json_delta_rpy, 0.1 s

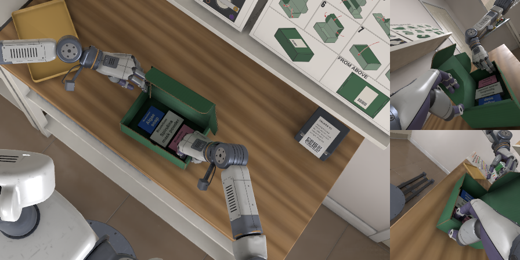R 476 -124 902, 1 5 -100, -5 100 5, 3, tips 14 34 124, 23 52 124, 7 53 124, -10 42 56, -22 41 51. L 527 110 1004, 22 -49 -85, -34 77 -53, 35, tips 15 -22 124, 24 -74 126, 6 -69 125, -10 -40 66, -21 -39 59. Base. Camera 64 -320 2385, 31 15 -94, 60 -80 7

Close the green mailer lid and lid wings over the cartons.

{"right": {"position": {"x": 0.1, "y": 0.4, "z": -0.2}, "grip": 0.00}, "left": {"position": {"x": 0.0, "y": 10.2, "z": -1.1}, "rotation": {"roll": -0.9, "pitch": -0.4, "yaw": -4.7}, "grip": 0.39}}
